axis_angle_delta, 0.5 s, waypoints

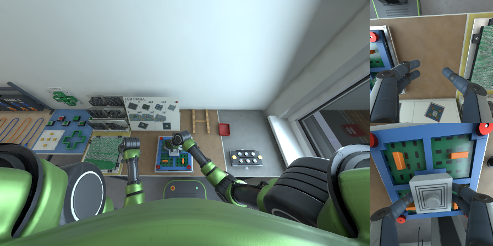R 375 81 938, -1 -1 -100, -1 -100 1, 62, tips 0 -38 144, 12 41 146, -12 41 146. L 333 352 977, 0 0 -100, 14 99 0, 44, tips 0 31 145, 12 -30 147, -12 -30 146. Base. Head 0 60. Camera 99 1 1815, 50 0 -87, 0 -100 0

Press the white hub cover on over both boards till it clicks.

right position: 0.0 0.0 -2.0; rotation: 0.54 -0.84 0.06 0.1; gripper: 4.7; thumb: 0.0 4.0 -1.4; index: 0.0 -3.4 -0.8; middle: 0.0 -3.5 -0.9
left position: 0.0 0.0 0.0; gripper: 4.4; thumb: 0.0 -0.1 0.0; index: 0.0 0.0 0.0; middle: 0.0 0.0 0.0
base: 0.0 0.0 0.0
head: -0.1 0.0
